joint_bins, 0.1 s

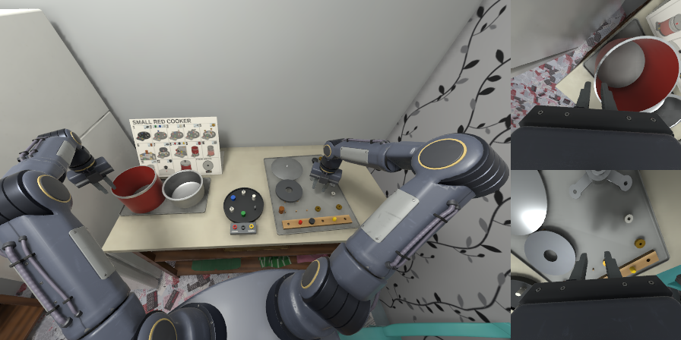R joints 47 26 29 99 -38 56 39, 423 -409 892, 0 0 -100, -63 -77 0, 32. L joints 10 45 -19 51 -6 79 12, 578 437 966, -1 0 -100, 55 -83 0, 18. Torso joints 492. Base. Head -14 47. Camera 50 -20 1505, 66 -17 -74, -25 -97 0

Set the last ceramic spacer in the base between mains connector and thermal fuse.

134 131 126 120 131 130 117 74 128 128 128 128 128 128 128 43 128 128 128 128 128 128
